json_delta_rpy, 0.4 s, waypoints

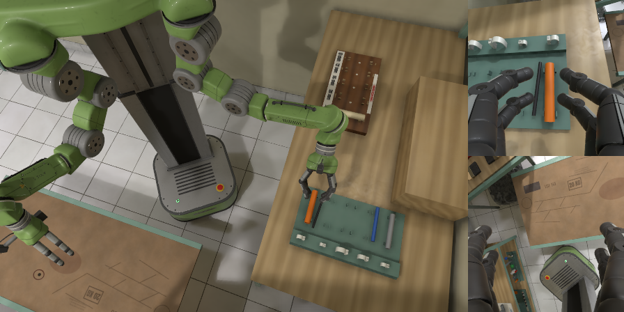R 420 -421 137, 30 -2 -95, -72 -66 -21, 126, tips 18 -74 147, 18 74 147, -18 74 147, -18 -74 147. L 513 430 106, 62 -33 -71, -59 -80 -14, 31, tips 18 24 147, 18 -23 147, -18 -23 147, -18 23 146. Base. Camera 740 152 1094, -41 6 -91, 29 95 -7

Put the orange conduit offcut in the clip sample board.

{"right": {"position": {"x": 0.1, "y": -0.1, "z": -0.1}}, "left": {"position": {"x": 1.9, "y": -0.3, "z": -70.5}, "rotation": {"roll": 0.0, "pitch": 0.0, "yaw": 0.1}, "grip": 0.24, "index": {"index_x": 0.0, "index_y": 0.1, "index_z": 0.0}, "middle": {"middle_x": 0.0, "middle_y": -0.8, "middle_z": -0.1}, "ring": {"ring_x": 0.0, "ring_y": 0.0, "ring_z": 0.7}}, "base": {"forward": -0.1, "left": 0.0, "turn_left": 0.0}}
